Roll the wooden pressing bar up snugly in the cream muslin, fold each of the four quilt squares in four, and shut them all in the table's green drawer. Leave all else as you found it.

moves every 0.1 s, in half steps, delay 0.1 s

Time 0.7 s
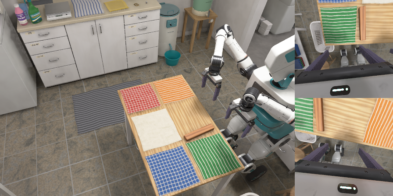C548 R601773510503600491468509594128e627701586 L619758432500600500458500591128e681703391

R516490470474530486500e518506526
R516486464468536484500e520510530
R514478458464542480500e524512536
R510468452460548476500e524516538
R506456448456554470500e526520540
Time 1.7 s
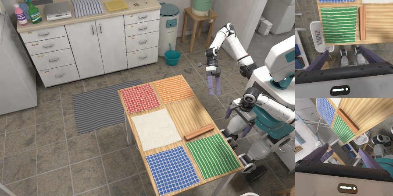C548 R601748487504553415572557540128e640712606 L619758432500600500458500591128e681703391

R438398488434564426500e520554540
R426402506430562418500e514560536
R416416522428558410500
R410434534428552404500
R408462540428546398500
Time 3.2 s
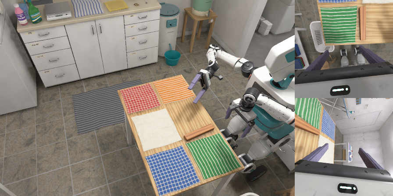C548 R565757486440532427454411498128e623756606 L619758432500600500458500591128e681703391

R482578532532514464500e472482476
R482570546536512468500e478474484
R488560554536510470500e482472486
R494552560536510472500e486472486 Le500498502
R502542560534508472500e488470486
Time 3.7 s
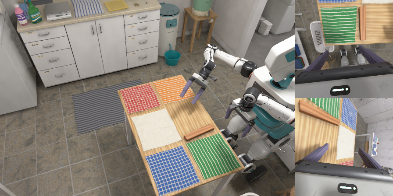C548 R561775498449570449429433479128e618749601 L619758432500600500458500591128e681703391

R510532560534506474500e490468488
R518524562532504474500e494468492
R522516562530502474500e494470490
R524508560528500474500e496470492
R526502556524500476500e498470492
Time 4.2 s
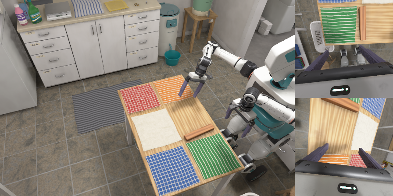C548 R566781515468591474415461466128e616741599 L619758432500600500458500591128e681703391

R528496554522500478500e502470496
R530492550520500480500e502470494
R530488546518500480500e502476496
R528486542516500482500e502478496
R526484538514498484500e504478498
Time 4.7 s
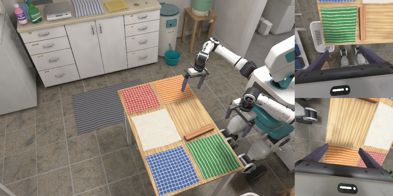C548 R574779528487599491410484461128e617734598 L619758432500600500459500591128e681703391

R522484534512498486500e502482496
R520484528510500486500e504482498
R518486524508500488500e504484498
R514488518506500492500e504488500
R510492514504500494500
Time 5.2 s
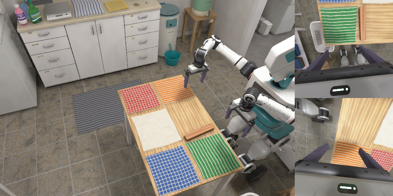C548 R580774536498600499409498459128e618730598 L619758432500600500458500591128e681703391

R506494508502500496500
R502498504
hold
R500500500
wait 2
B503500499
B514500494
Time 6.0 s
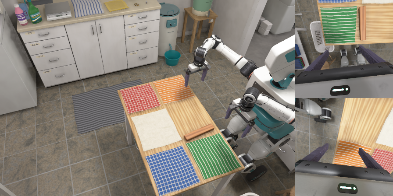C548 R580774537500600500409500459128e618729598 L619758432500600500459500591128e681703391

B530500488
B544499483
B552499480
B554499479
R502500502 B550499480
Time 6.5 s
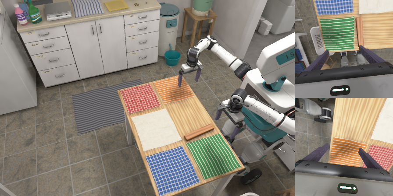C548 R564774536500600500407500464128e603729595 L597758429500600500464500593128e653703384

R500500500 B540499484
B525500490
hold
hold
R504498502
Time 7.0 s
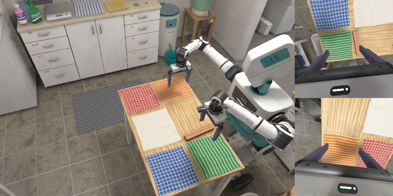C548 R552774536500600500405500468128e596729593 L581758428500600500467500595128e638703381

hold
hold
hold
L500504502500500500490
L500520518500498500500
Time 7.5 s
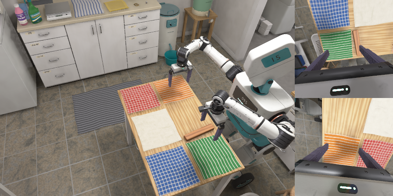C548 R553774536500600500405500468128e596729593 L581758428500600500467500595128e639703381

L502540536500496500475
L502556550500496500500
L502564556500494500470
L502568560500494500500e472508528
L502570562500494500486e470508532
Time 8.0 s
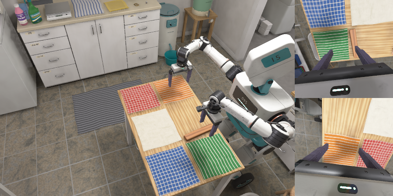C548 R552774536500600500405500468128e596729593 L582772440500600500463500593086e632705386

L502572562502494500500e468514534
L500572556502494500492
L500570546500494502500
L502568538500496502500
L502564524
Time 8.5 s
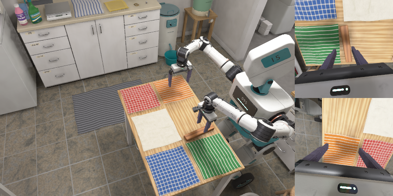C548 R552774536500600500405500468128e596730593 L582791454500600499459501591064e624710395

L500560510
L500558502e486520504
L500556502e488518504
L500550500e488518502
L500540500e490516502
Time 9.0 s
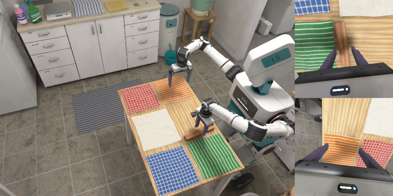C548 R552774536500600500405500468128e596729593 L582807457500600500458500591064e619716396

L500522500
hold
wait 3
L500500500500500500460
L500500500500500500460
L500500500500500500460
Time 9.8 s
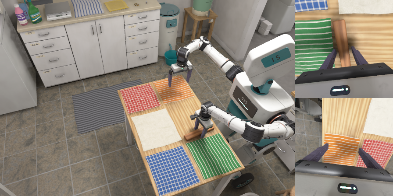C548 R552774536500600500405500468128e596729593 L582811457500600500458500591064e619717396

hold
L500500500500500500470
hold
hold
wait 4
L498478508500514500500
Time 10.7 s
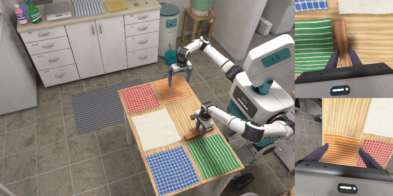C548 R552774536500600500405500468128e596729593 L582811457500600500458500591042e618717397

L498458518500526500500
L498460526500532500500
L498476526500536500500
L496490526500536500500
L496498526500536500500
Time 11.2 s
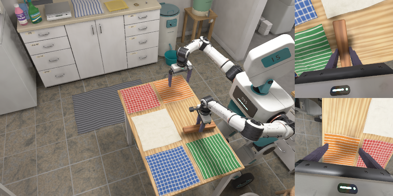C548 R552774536500600500405500468128e596729593 L581804463500600500487500599042e617717400

L498500528500536500500e490506522
L498500528502536500500e490506524
L498498530500536500500
L498500530500538500500
L496500530500538500500
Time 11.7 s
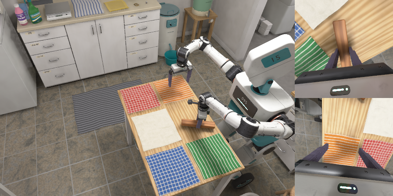C548 R552774536500600500405500468128e596729593 L581804471500600500522500598042e614720406

L496500530500538500500
L498500528500538502500
L498500528502536502500
L498500528502536500500e494504524
L498500528500536500500e494506526
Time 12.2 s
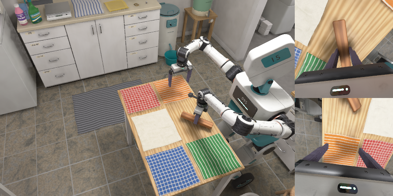C548 R552774536500600500405500468128e596729593 L580804478500600500555500584042e612723412

L496500526500534500500e494508524
L498500524500534500500e492514522
L498500522500532500500e494510520
L498502522500532502500
L498502520500530502500
